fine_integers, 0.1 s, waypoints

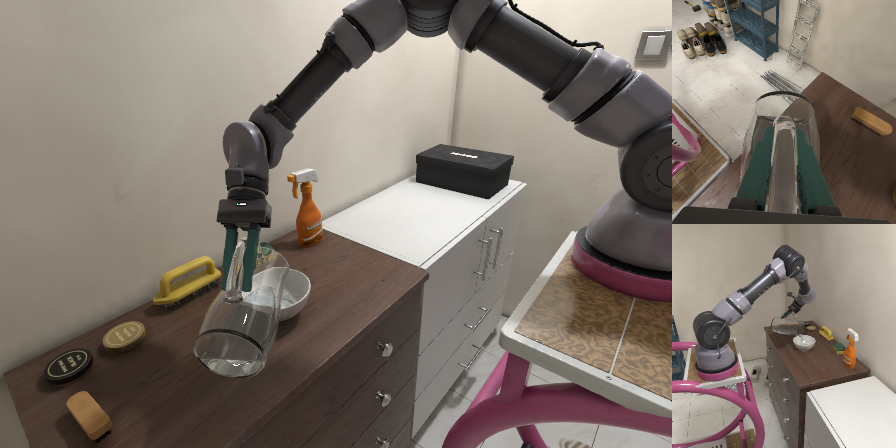R 680 366 1018, -41 55 -72, 80 60 0, 21. Camera 221 614 1367, 61 -65 -45, -74 -67 -4
68011,36619,101830,-10925,-21667,-4321,2095

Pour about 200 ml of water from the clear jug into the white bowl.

68060,36491,102239,-10853,-21525,-4404,0
